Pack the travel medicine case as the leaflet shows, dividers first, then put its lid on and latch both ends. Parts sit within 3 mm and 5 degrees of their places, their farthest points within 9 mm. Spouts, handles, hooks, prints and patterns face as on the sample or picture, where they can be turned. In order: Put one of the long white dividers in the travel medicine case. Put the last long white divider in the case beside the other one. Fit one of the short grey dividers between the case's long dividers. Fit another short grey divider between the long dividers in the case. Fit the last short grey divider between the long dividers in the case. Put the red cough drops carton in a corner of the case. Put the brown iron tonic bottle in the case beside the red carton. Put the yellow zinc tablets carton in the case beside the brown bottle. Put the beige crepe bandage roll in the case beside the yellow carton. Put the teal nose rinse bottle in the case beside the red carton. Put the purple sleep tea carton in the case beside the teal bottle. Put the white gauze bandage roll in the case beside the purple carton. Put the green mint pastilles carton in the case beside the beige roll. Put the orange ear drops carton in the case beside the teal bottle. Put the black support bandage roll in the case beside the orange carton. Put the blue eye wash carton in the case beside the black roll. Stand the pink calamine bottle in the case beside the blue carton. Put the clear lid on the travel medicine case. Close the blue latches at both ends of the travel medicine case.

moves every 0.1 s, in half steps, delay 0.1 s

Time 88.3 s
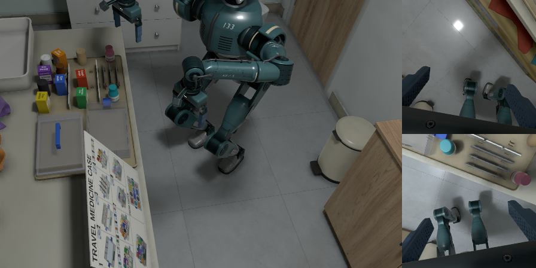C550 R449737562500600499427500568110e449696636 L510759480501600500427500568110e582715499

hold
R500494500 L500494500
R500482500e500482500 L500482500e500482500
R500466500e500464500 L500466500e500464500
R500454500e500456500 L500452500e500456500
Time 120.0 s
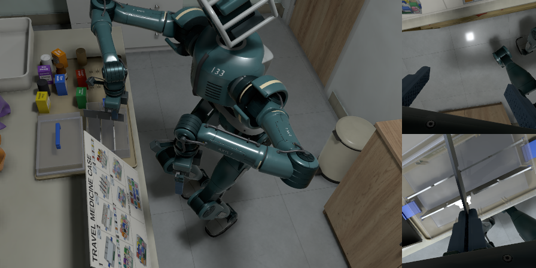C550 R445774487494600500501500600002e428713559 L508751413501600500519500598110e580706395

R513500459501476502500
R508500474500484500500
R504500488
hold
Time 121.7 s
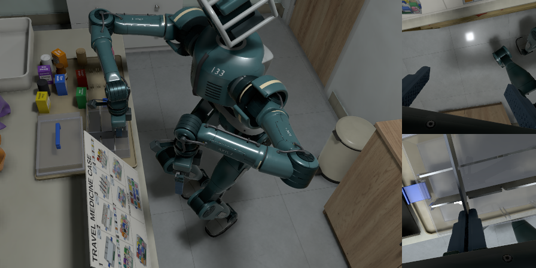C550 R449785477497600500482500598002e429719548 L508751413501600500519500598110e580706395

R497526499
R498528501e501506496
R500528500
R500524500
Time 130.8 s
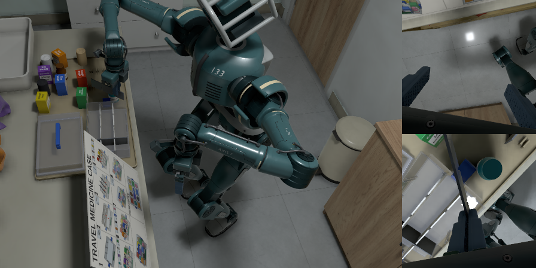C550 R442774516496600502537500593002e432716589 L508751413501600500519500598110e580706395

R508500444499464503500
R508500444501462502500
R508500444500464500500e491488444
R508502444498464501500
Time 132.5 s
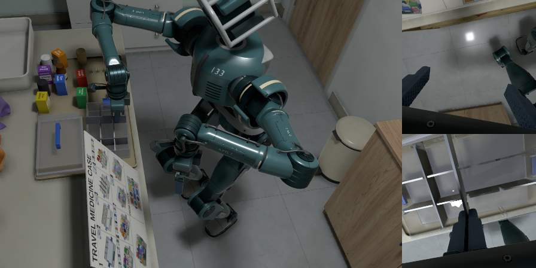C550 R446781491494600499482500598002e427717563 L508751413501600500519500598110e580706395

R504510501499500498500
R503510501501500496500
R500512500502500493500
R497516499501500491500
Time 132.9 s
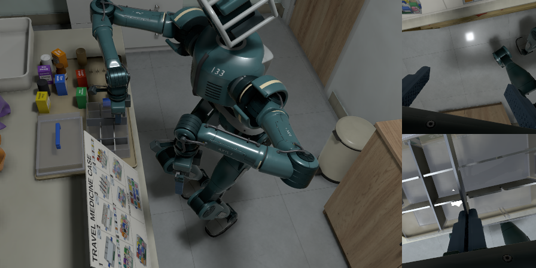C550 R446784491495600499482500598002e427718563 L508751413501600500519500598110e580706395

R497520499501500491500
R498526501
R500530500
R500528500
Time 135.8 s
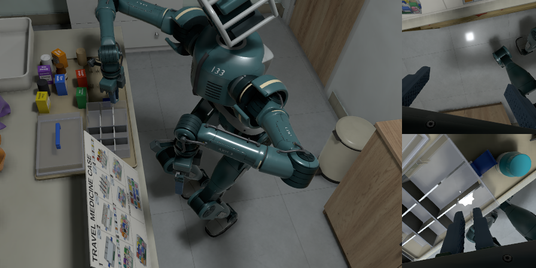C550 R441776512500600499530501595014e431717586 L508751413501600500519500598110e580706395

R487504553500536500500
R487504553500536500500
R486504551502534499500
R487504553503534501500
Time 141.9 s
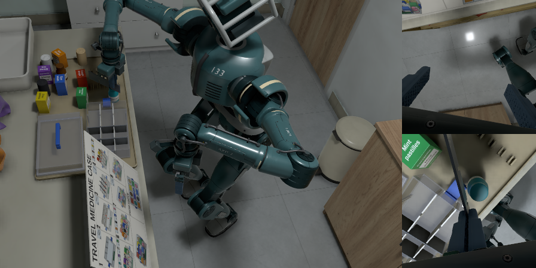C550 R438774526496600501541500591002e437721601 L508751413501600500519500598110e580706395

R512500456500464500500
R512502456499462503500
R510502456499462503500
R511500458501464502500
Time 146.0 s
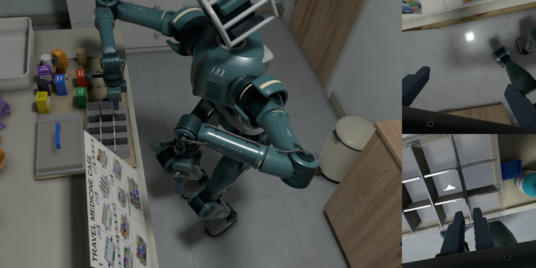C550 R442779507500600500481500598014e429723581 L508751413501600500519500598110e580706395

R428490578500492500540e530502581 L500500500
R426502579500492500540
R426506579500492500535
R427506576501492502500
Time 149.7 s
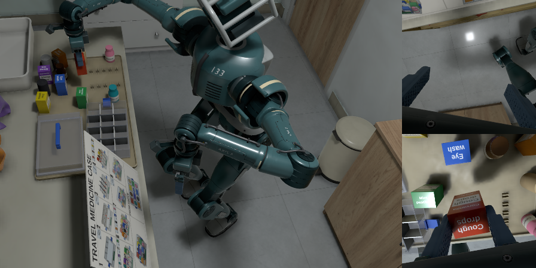C550 R405763547499600499469501595047e443723611 L508751413501600500519500598110e580706395

R573508437502508499500
R573512437500508500500
R573510437497506499500e480488467
R571510437497506499500e478486461
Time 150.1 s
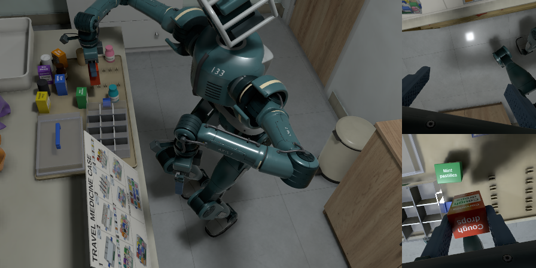C550 R420764534499600500474500597047e439722605 L508751413501600500519500598110e580706395

R573510437500508500500e474484450
R570510440500508500500
R563508444499506498500
R549506458499504498500
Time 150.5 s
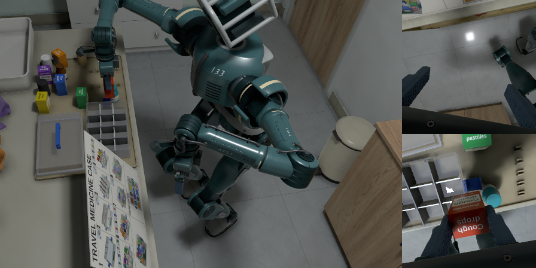C550 R436766520499600500479500598047e434718595 L508751413501600500519500598110e580706395

R531504472500504500500
R514502487
R505500496
hold
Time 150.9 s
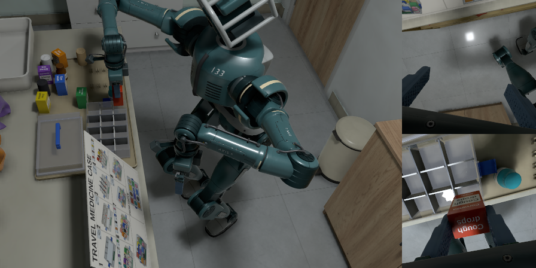C550 R444767513499600500482500598047e431717587 L508751413501600500519500598110e580706395

hold
R498516501
R498534501
R500548500
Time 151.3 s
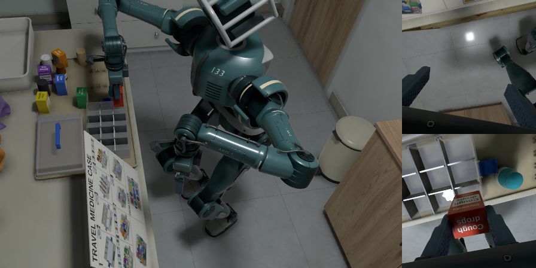C550 R444770513499600500482500598047e431718587 L508751413501600500519500598110e580706395

R500554500
R500556500
R500552500
R500540500
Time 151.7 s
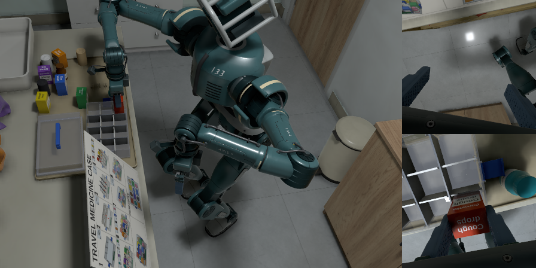C550 R444781513499600500482500598047e431723587 L508751413501600500519500598110e580706395

R500528500500500500509
R500514500
hold
hold
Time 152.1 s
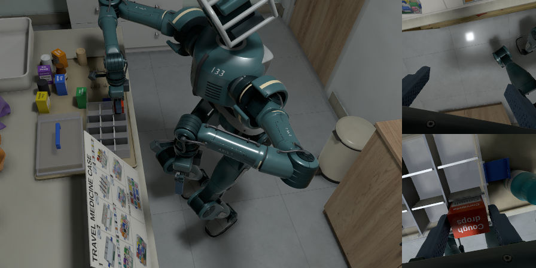C550 R444786513499600500482500598056e430726587 L508751413501600500519500598110e580706395

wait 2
R500478500
R497456503e503478508
R483444512e507474521
R462446526500502500489e514482533
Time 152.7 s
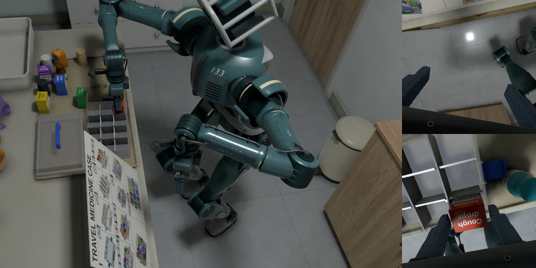C550 R443782514499600500482500598056e431723587 L508751413501600500519500598110e580706395

R439468544500506500500e521494550
R420490557500506500500
R412502562500506500500
R412506562500506500500
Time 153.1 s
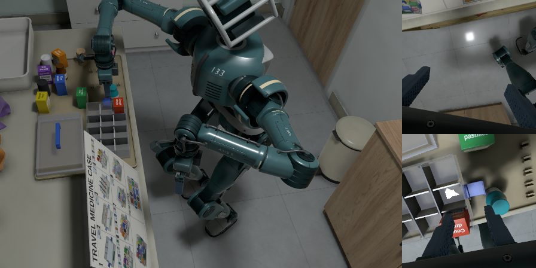C550 R431774522499600500485500599045e435722597 L508751413501600500519500598110e580706395

R412506562500508500500
R412504562500508500500
R410504563501506502500
R412504562501506502500
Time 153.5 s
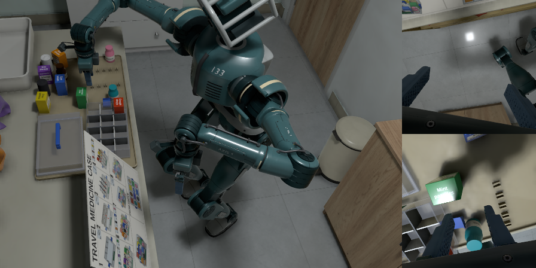C550 R411775536500600499491501600045e440724606 L508751413501600500519500598110e580706395

R413504562501508502500
R413504562501506502500e499498498
R413504560500506500500e495494491
R420504555500506500500
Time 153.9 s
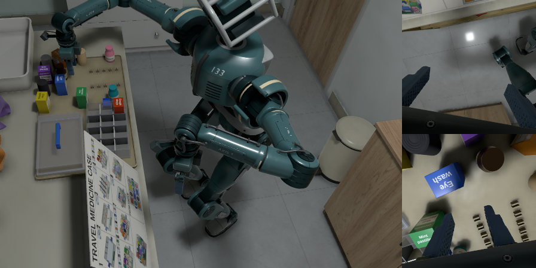C550 R392776550500600499495501600045e441725607 L508751413501600500519500598110e580706395

R439504542501504502500
R459502527501504502500
R481500511
R495500504
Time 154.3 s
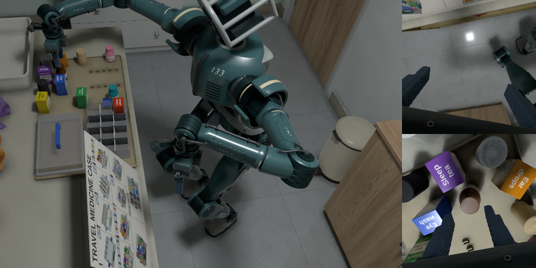C550 R378777560500600499499501600045e439724604 L508751413501600500519500598110e580706395

hold
R500500500
R499502498
R499510498
R500520500
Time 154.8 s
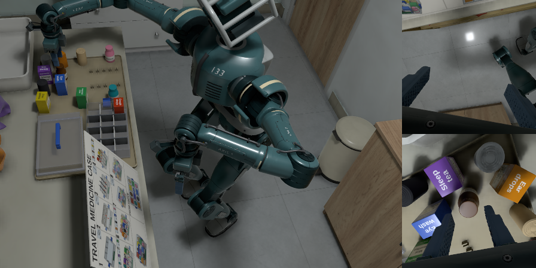C550 R377777560499600499499501600045e439724604 L508751413501600500519500598110e580706395

R500530500
R500536500
R500534500
R500524500
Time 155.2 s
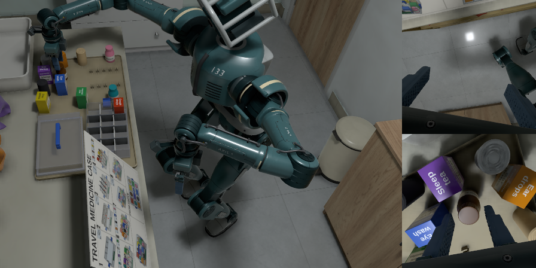C550 R377783560500600499500501600045e439726604 L508751413501600500519500598110e580706395

R500512500
hold
hold
R500500500500500500480
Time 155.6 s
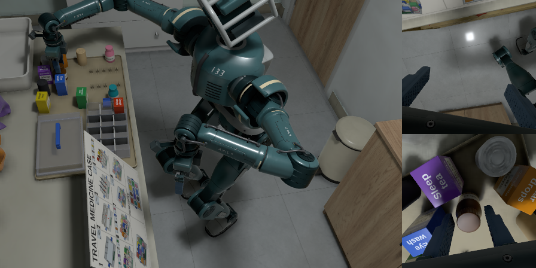C550 R377786560499600499499501600045e439727604 L508751413501600500519500598110e580706395

hold
hold
hold
R500498500
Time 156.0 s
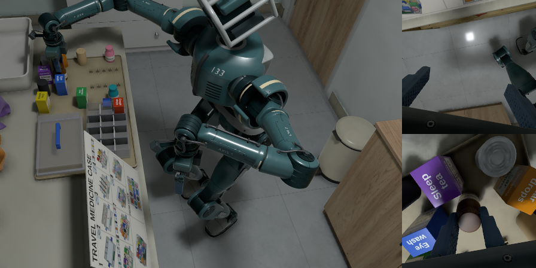C550 R377786560499600499499501600030e439727604 L508751413501600500519500598110e580706395

R500484500500500500494
R499466498
R501440497
R502418499
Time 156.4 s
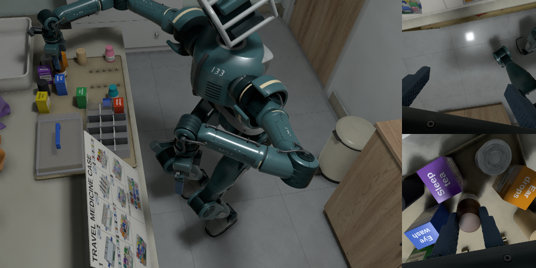C550 R377781560499600499500501600029e439726604 L508751413501600500519500598110e580706395

R505406496
R514410487500498500500
R539440465502496499500e502478499
R561474445502496499500
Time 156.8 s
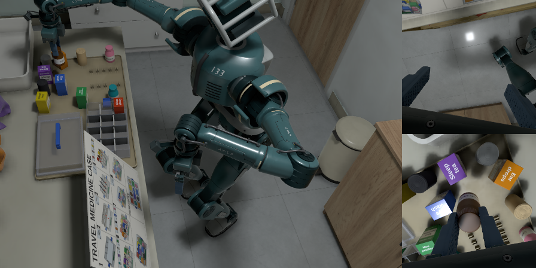C550 R380762558499600499499501600029e439722604 L508751413501600500519500598110e580706395

R571494435500496500500
R574504434499494498500
R574508434499494498500
R574508434499494498500
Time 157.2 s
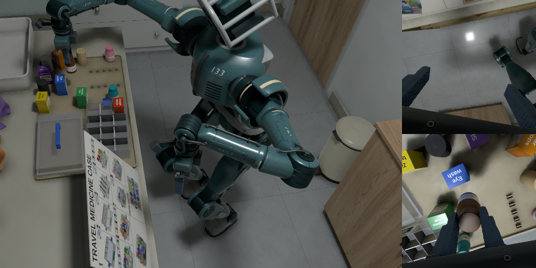C550 R396761544499600500495500600029e439720604 L508751413501600500519500598110e580706395

R576508431499494498500
R576506431498494501500
R576506431498494501500e486488471
R576506433499496498500
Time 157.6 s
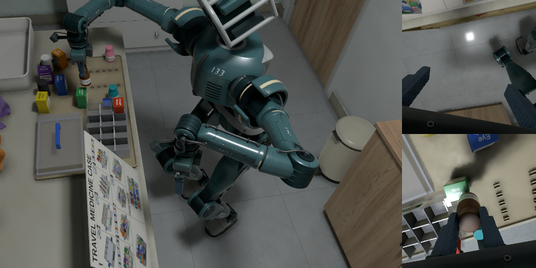C550 R412762529499600500490500600029e437720600 L508751413501600500519500598110e580706395

R573506435499496498500
R574506434500494500500
R574506434500494500500
R573506435499494498500e481486439
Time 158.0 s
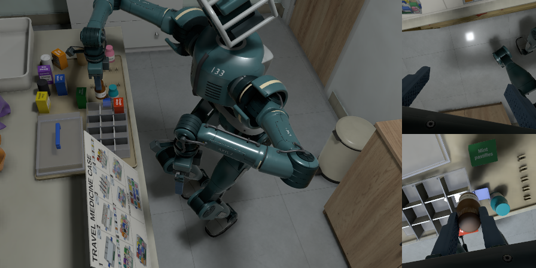C550 R429764515499600500486500599029e433718591 L508751413501600500519500598110e580706395

R571506435499494498500e483484434
R566506441500496500500
R550504455500496500500
R533502472
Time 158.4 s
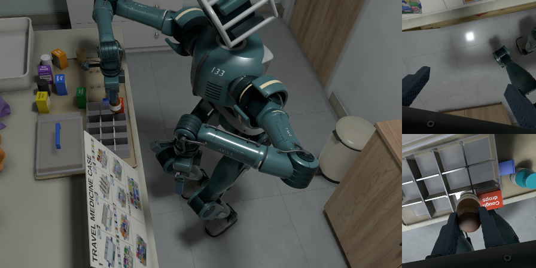C550 R444765501499600500483500599029e429715576 L508751413501600500519500598110e580706395

R514502487
hold
hold
hold
hold
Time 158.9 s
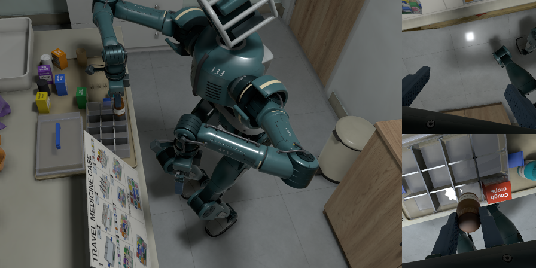C550 R447766499500600500482500598029e428715571 L508751413501600500519500598110e580706395

R500514500
R500532500
R500550500
R498558501
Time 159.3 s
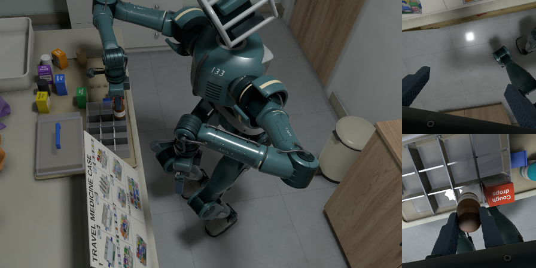C550 R447770499500600500482500598029e428716571 L508751413501600500519500598110e580706395

R500558500
R500552500
R500540500
R500528500501500502510e498504501
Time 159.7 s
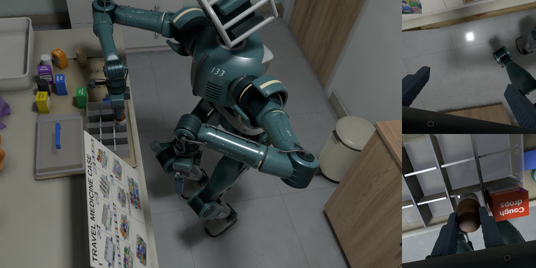C550 R446783499500600500482500598029e427722571 L508751413501600500519500598110e580706395

R500514500501500502509
hold
hold
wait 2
R500482500
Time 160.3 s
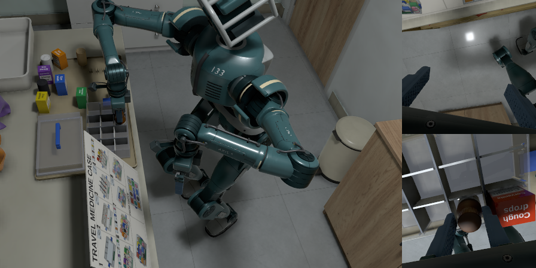C550 R446785499499600500482499598038e427723570 L508751413501600500519500598110e580706395

R498462501
R482448504
R461446509499502498524
R433468515
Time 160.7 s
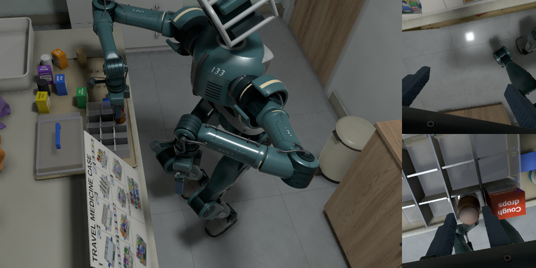C550 R445778499499600500482500598038e427720572 L508751413501600500519500598110e580706395

R408492521500502500500
R398504523500504500500
R398506523
R397504525501504502500
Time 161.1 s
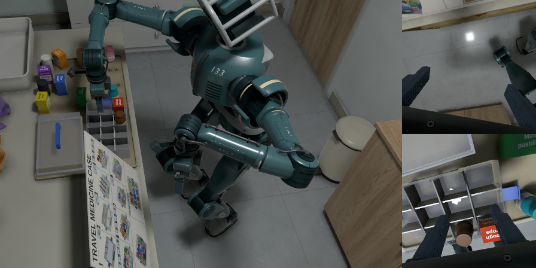C550 R427774503500600500484500599062e428720578 L508751413501600500519500598110e580706395

R398504525
R398506523500502500500e501496496
R398506523500504500500e498498488
R398502523
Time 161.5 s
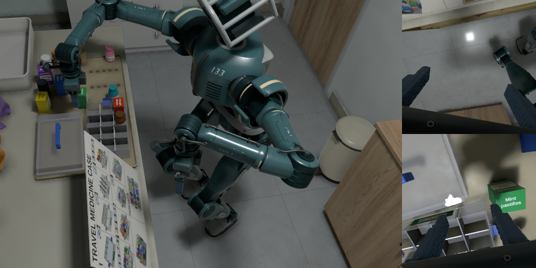C550 R404775508500600500486500599062e429721579 L508751413501600500519500598110e580706395

R398504523501504502500
R400506522
R407504519499502503500
R429502514499502503500
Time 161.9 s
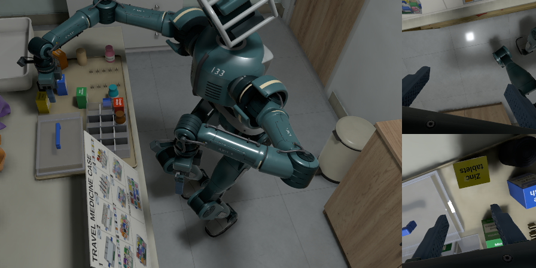C550 R382776514500600500489500599062e427722573 L508751413501600500519500598110e580706395

R454502507
R478502503
hold
hold
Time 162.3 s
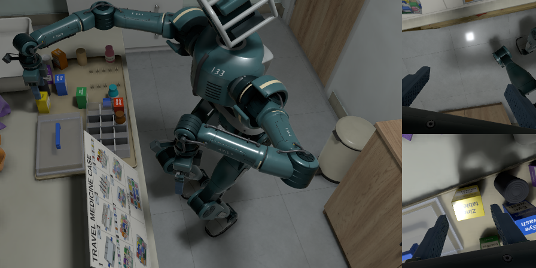C550 R371777516500600499490501600062e427723566 L508751413501600500519500598110e580706395

hold
R499510498
R499524498
R500534500
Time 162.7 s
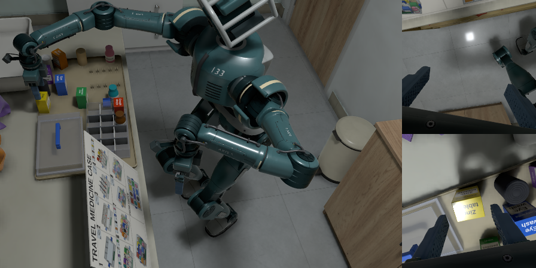C550 R370777516499600499490501600062e427723566 L508751413501600500519500598110e580706395

R500538500
R500536500
R502528499
R502514499
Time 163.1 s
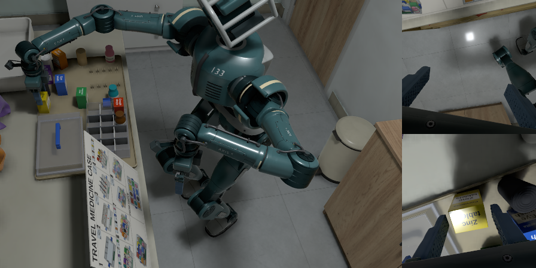C550 R370785516499600500490500600062e427727566 L508751413501600500519500598110e580706395

R500504500
hold
R500500500500500500482
hold
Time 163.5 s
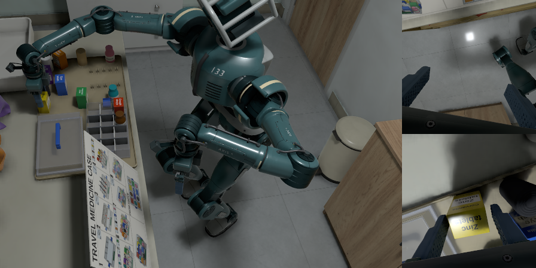C550 R370787516499600500490500600062e427728566 L508751413501600500519500598110e580706395

hold
hold
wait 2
R500492500500500500497
R499476498
